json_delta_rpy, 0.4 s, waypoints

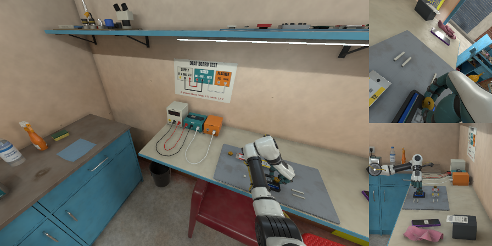R 505 -427 49, 1 0 -100, -32 -95 0, 18, tips 15 30 124, 24 63 125, 6 64 125, -10 42 56, -22 41 51. Base. Camera 84 0 653, 82 3 -57, 4 -100 0

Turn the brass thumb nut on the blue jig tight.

{"arm": {"position": {"x": 1.6, "y": -0.8, "z": 0.7}, "rotation": {"roll": -0.1, "pitch": 0.3, "yaw": -34.8}, "grip": 0.04, "thumb": {"thumb_x": 2.2, "thumb_y": 10.5, "thumb_z": -3.1}, "index": {"index_x": -0.6, "index_y": -5.9, "index_z": -1.5}, "middle": {"middle_x": 0.7, "middle_y": -5.8, "middle_z": -2.3}, "ring": {"ring_x": -0.1, "ring_y": 0.1, "ring_z": -0.2}, "little": {"little_x": 0.4, "little_y": 0.0, "little_z": 0.0}}, "base": {"forward": -0.1, "left": 0.0, "turn_left": 0.0}}
